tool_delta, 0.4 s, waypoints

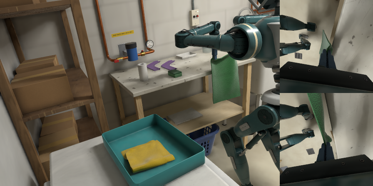R 647 406 1540, -1 100 0, -37 0 93, 3. L 457 408 1462, 0 100 1, -37 -1 93, 3. Base. Camera 1390, -5 38 92, 99 14 0

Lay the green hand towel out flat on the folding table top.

R499500500500500500502 L500500501500501499497 B604500500
